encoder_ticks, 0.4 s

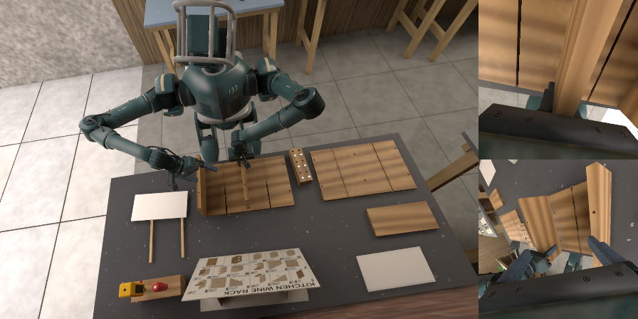R joints 112 59 -107 119 -58 53 53, 395 -109 206, 3 62 -78, -3 -78 -62, 110. L joints 118 17 -124 126 -80 56 96, 308 53 82, 0 0 -100, -3 -100 0, 16. Torso joints 351. Base. Camera 851 47 1105, -49 -1 -87, 14 99 -8
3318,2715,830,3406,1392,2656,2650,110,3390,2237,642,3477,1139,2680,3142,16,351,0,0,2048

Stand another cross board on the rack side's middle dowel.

3318,2716,830,3407,1392,2656,2650,110,3385,2232,634,3478,1120,2673,3155,0,352,0,0,2048
